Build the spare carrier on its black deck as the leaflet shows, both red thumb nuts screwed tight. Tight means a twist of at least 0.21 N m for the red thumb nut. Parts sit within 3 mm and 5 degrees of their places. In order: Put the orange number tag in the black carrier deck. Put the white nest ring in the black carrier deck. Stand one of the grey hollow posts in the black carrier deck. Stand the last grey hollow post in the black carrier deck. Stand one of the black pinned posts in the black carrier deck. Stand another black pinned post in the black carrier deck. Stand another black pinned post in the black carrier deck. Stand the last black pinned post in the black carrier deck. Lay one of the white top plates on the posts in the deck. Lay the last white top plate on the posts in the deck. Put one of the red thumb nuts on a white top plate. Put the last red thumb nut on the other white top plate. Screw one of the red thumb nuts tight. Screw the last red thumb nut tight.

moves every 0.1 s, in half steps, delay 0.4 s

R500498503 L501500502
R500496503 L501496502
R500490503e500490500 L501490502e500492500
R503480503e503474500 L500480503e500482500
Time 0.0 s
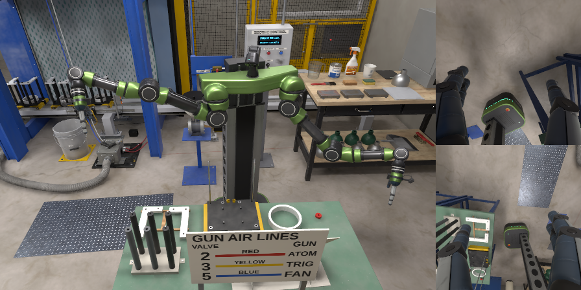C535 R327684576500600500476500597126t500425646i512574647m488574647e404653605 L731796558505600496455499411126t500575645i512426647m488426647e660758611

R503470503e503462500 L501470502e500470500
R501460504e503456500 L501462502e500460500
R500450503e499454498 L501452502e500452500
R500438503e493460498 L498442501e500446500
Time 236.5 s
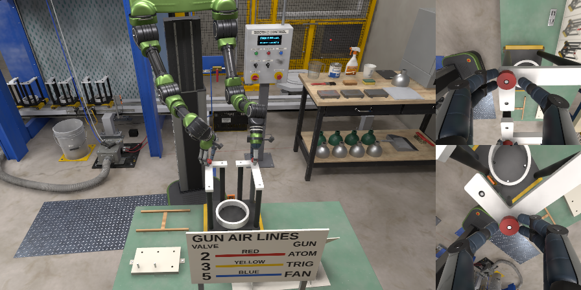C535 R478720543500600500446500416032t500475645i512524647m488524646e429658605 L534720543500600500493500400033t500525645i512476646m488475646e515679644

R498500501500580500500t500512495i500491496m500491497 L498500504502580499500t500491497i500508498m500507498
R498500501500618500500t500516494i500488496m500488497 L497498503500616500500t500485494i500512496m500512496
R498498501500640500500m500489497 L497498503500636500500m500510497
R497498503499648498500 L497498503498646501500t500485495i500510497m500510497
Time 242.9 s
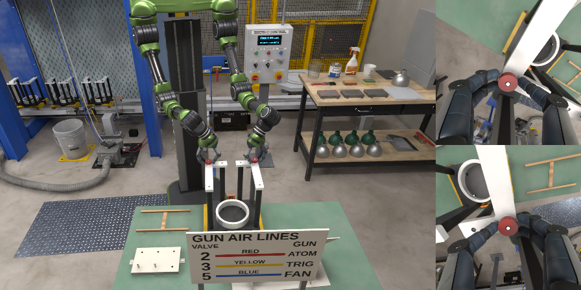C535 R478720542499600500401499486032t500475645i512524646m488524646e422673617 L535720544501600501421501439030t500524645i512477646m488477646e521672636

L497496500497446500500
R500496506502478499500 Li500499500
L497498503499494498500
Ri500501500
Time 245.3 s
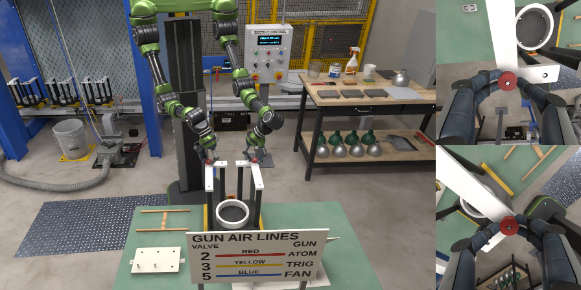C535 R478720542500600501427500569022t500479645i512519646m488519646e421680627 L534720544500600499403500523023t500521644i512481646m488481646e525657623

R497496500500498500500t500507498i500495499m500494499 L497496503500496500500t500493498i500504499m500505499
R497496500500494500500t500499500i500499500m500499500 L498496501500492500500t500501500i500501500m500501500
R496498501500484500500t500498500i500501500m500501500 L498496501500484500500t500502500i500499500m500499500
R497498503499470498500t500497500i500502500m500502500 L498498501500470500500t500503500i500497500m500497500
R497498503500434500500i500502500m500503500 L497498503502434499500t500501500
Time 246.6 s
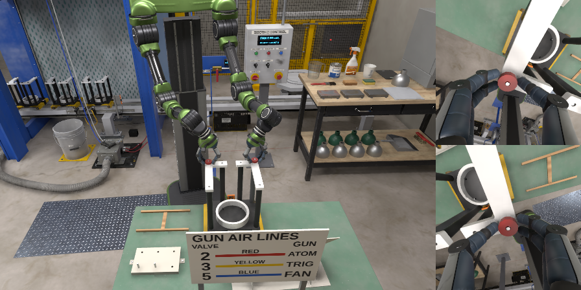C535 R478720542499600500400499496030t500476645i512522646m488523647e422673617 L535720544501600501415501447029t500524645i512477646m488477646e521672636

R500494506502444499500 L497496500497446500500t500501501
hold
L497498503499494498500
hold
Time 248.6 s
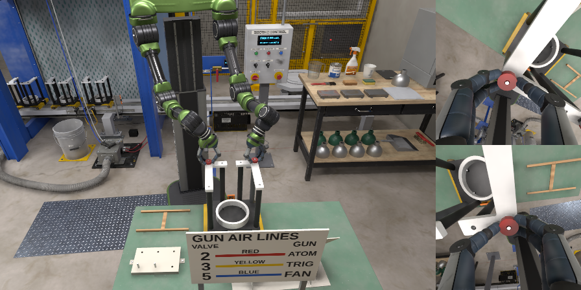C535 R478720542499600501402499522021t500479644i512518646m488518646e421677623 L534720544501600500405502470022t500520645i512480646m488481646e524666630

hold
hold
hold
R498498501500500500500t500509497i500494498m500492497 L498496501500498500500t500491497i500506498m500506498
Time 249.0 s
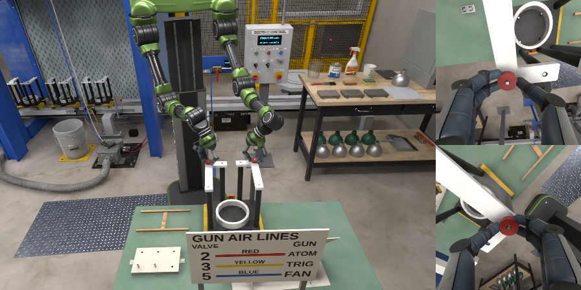C535 R478720542500600501427500569021t500479644i512517646m488519646e421680628 L534720544500600500403500523022t500520645i512480646m488481646e525656623

R498498501500496500500t500499500i500499500m500499500 L498496501500494500500t500501500i500501500m500501500
R500498503500488500500t500498500i500501500m500501500 L498496501499486498500t500502500i500499500m500499500
R500498503500474500500t500497500i500503500m500502500 L498496501499474498500t500502500i500497500m500497500
R500498503500450500500m500502500 L497498500499450498500t500502500
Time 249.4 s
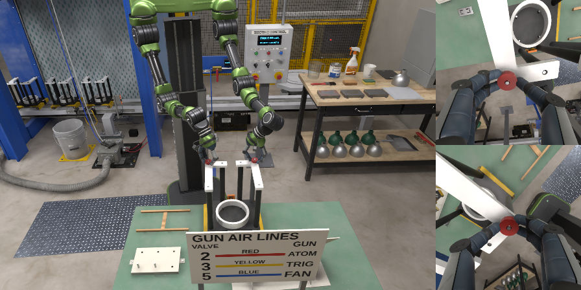C535 R478720542500600500428500570022t500479644i512518646m488519646e421680628 L534720544500600501403500525022t500520645i512480646m488481646e525656622

R500498503500426500500 L498498501500426500500
R497498503499410498500t500501500 L497498503500410500500m500499500
R498498504500408497500t500502500 L498498504500408500500
R498496501500432497500 L497498503498432501500
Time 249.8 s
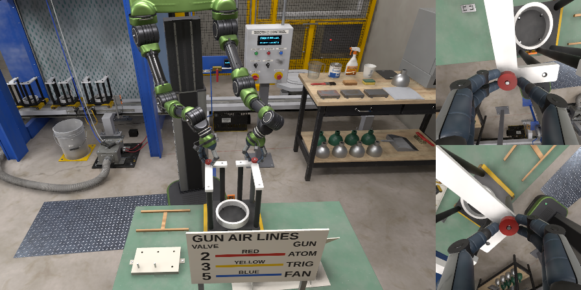C535 R478720542500600500419500559028t500476644i512521646m488521647e421679627 L534720544500600500401500511028t500523645i512478646m488478646e525659625

R500496503 L497498503498462501500
Lt500501500i500499500m500499500
hold
Lt500501500m500499500
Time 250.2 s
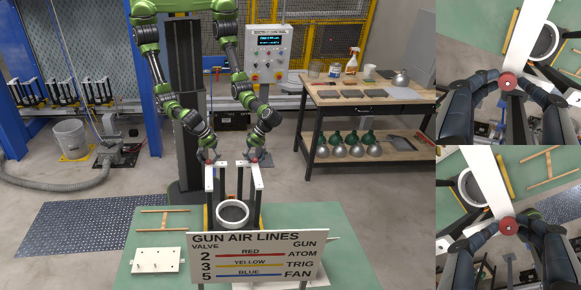C535 R478720542500600500401500515027t500477644i512521646m488522647e421676621 L534720544500600501407501464030t500524645i512477646m488477646e523668632

Lm500499500
Rt500502502i500497501m500496500 L498496504500502500500t500496500i500504500m500504500
R498498501500504500500 L498496504500504500500
R498498501500508500500t500498501i500501500m500499500 L498496504500508500500i500504500m500504500
R498498501500514500500t500506497i500495498m500494498 L497498503500514500500t500501500i500499500m500501500
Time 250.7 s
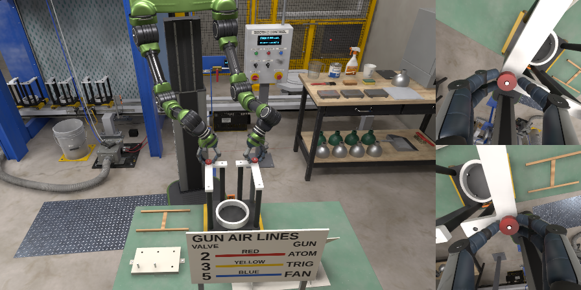C535 R478720542500600500400500509027t500477644i512521646m488522647e421676621 L534720544500600500409500458032t500525645i512476646m488476646e523669634

R498500501500532500500t500514494i500489496m500489496 L497498503500534500500t500492497i500505498m500506498
R498498501500562500500t500516494i500488496m500487495 L497498503500562500500t500484494i500512496m500512496
R498498501500586500500t500516494i500488496m500486495 L497498503500586500500t500479491i500516494m500516494
R498498501500600500500i500488496m500485495 L498496504500600500500t500481492
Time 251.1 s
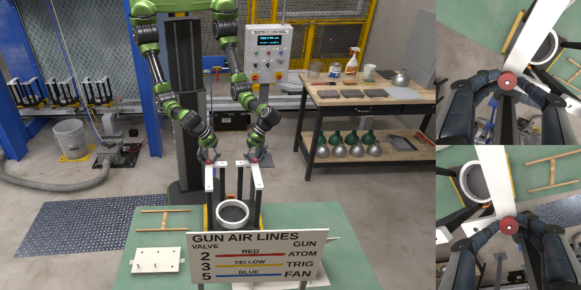C535 R478720542500600500401500513025t500478645i512520646m488520647e421676621 L534720544500600500408500461026t500522645i512479646m488479647e523669633

R498498501499588498500 L498496504500588500500t500480492i500516495m500515495
R498498501497558500500i500489496 L500496503498558501500
Ri500491497m500484494 L497494500
Rt500515494i500493497
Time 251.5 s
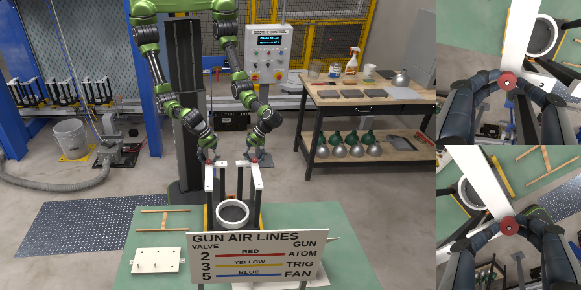C535 R478720542500600501414499550022t500479644i512518646m488520646e421679625 L534720544500600500400500501023t500520644i512480646m488481646e525662627

Li500518494
hold
Rt500510496i500495498m500488496 Lt500486495i500514496m500510497
R502496506502502499500t500503499i500498499m500496499 L497494497t500495499i500505499m500503499
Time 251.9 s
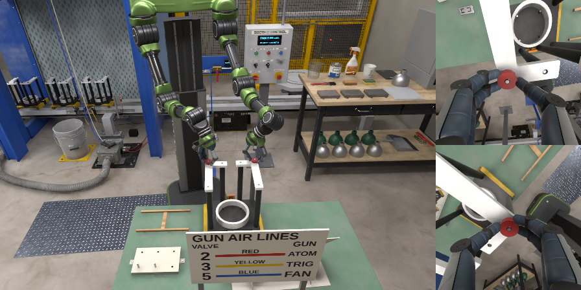C535 R478720542500600500428500570021t500480644i512516645m488521647e421680627 L534720545500600500403500524022t500519644i512479646m488482646e525657623

Rt500499500i500501500m500501500 Lt500501500i500499500m500499500
Rt500498500i500502500m500502500 Lt500502500i500498500m500498500
R502496506t500497500i500503500m500503500 L497494500500502500500t500503500i500496500m500498500
Rt500496500i500505500m500503500 Lt500504500i500495500m500497500
Rt500492501i500513501m500507500 Lt500509500i500493500m500491500
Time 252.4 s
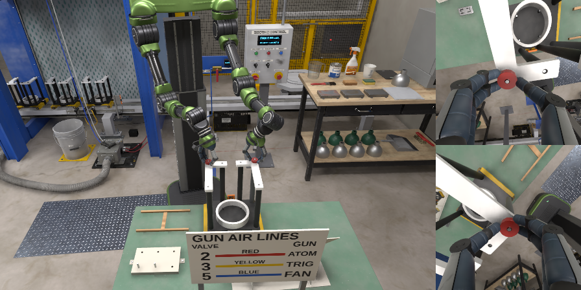C535 R478720542500600500429500570023t500479644i512516645m488522647e421680627 L534720544500600500403500525024t500521645i512478646m488480646e525657623

Rt500493501i500514501 Lt500508501i500494500m500489500
Ri500510501 Lm500493500
Rt500497500i500503500
R497486503497500500500 L499488498499498498500t500501500
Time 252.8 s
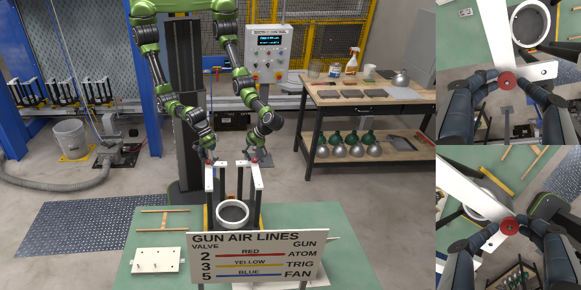C535 R478720542500600500429500571034t500474645i512523646m488527647e421680628 L534719544500600500403500526034t500526645i512473646m488476646e525656622

R495462504496498498500i500499500 L499472493497494500500t500501500
R486440515489492496500 L499454472491486502500
R468426533478486493500 L500440442485476505500
R445432555471480491500 L503430439480468504500
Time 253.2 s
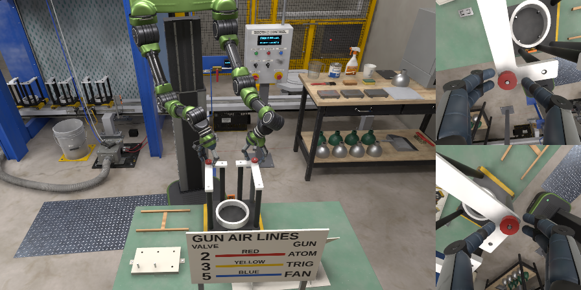C535 R478719542500600500429500571046t500468645i512532647m488531647e421680628 L534719544500600500403500526045t500531645i512469646m488469646e525656622

R424450571468478488500 L507420468479464503500
R413470580471478488500 L509424513479462503500
R411486581474480488500 L508442562479464503500
R417494579477480491500 L506464600479464503500
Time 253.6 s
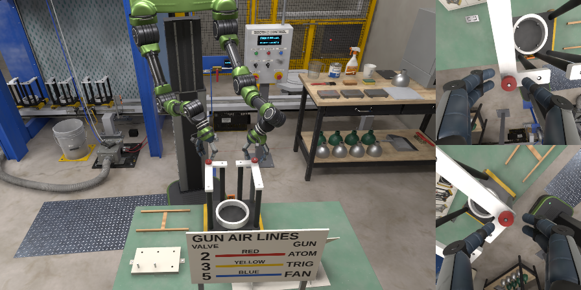C535 R475709546504599490425510566046t500468645i512531647m488531647e417684634 L535711536499600494401499515046t500532645i512469646m488469646e526653620

R433498566481484493500 L505490625477462501500
R449498549486488493500 L502506638479460500500
R469500529492492497500 L501518639480462498500
R483500514 L500524632482464497500
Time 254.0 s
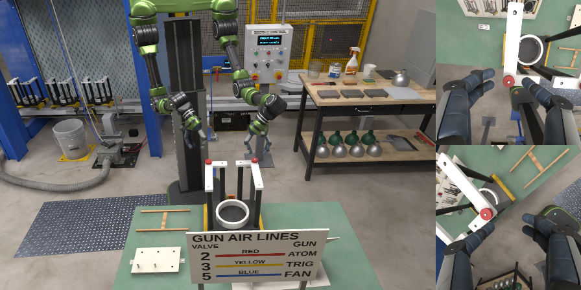C535 R461705558513596475419525553046t500468645i512531647m488531647e404693652 L536701541500598481400499494046t500532645i512469646m488469646e525667632

L500524608487472498500
L499518582492482499500
L500510550496490498500
hold
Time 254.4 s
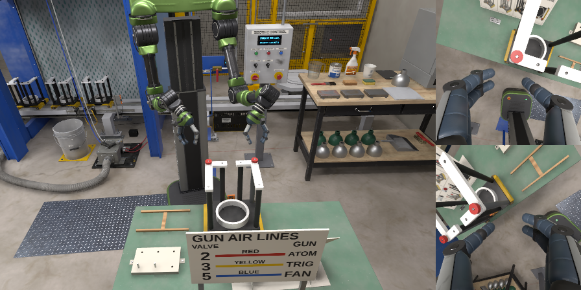C535 R455705564517594470417530547046t500468645i512531647m488531647e399694661 L537703563506595470404498472046t500532645i512469646m488469646e519685657

hold
L498500504
hold
hold
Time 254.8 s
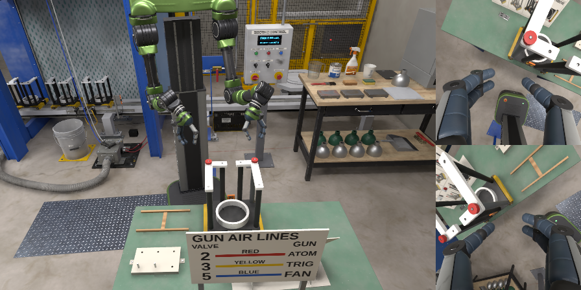C535 R454705564517594470417530547046t500468645i512531647m488531647e399694661 L537705573510594467406497465046t500532645i512469646m488469646e515690668

hold
hold
hold
hold
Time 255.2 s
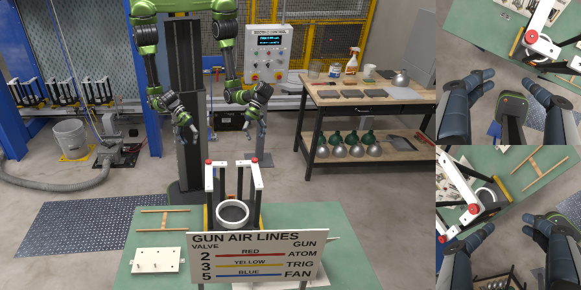C535 R454705564517594470417530547046t500468645i512531647m488531647e399694661 L537705573510594467407497464046t500532645i512469646m488469646e515690668

hold
hold
hold
hold
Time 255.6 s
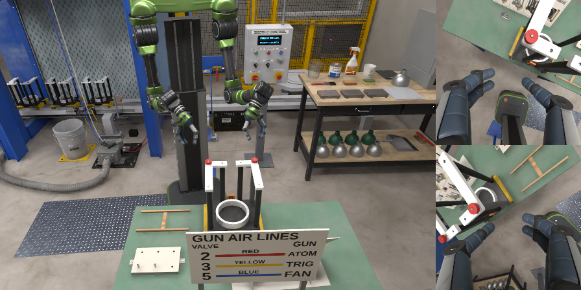C535 R454705564517594470417530547046t500468645i512531647m488531647e399694661 L537705573510594467407497464046t500532645i512469646m488469646e515690668

hold
hold
hold
hold
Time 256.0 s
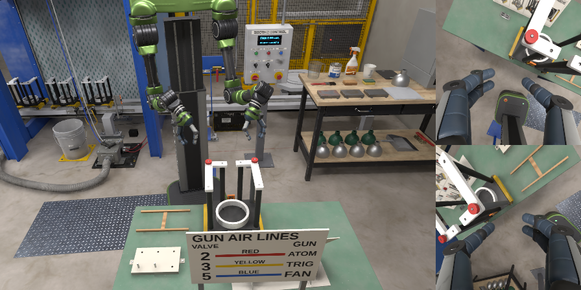C535 R454705564517594470417530547046t500468645i512531647m488531647e399694661 L537705573510594467407497465046t500532645i512469646m488469646e515690668

done
